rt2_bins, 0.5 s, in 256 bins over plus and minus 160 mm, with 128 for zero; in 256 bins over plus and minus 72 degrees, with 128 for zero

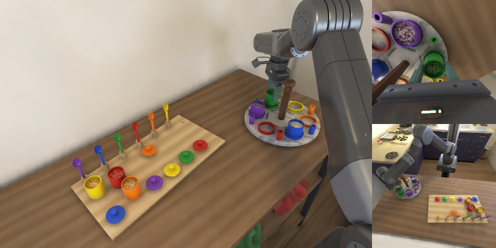R 641 -394 72, 0 0 -100, 90 -44 0, 51. Base. Camera 99 313 631, 68 -36 -64, -52 -85 -7

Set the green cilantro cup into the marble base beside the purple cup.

0 128 128 120 128 128 128 140 128 128 128
